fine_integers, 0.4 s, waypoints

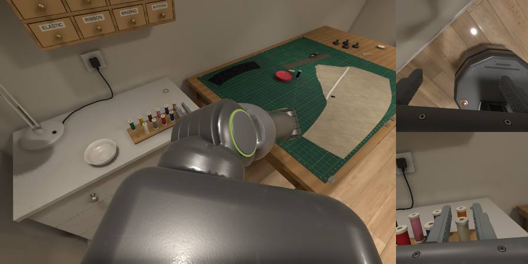R 251 -644 937, 66 -73 15, -74 -67 -5, 30. L 325 234 702, 0 0 -100, 0 -100 0, 110. Camera 65 -78 1464, 11 -63 -77, -98 -18 0
25094,-64444,93693,15697,-7464,18672,2969,32484,23373,70155,-31397,-4,29,11000

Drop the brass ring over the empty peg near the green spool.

28192,-70254,98024,17763,-8981,16942,4534,32456,23367,70170,-31406,-4,16,11000
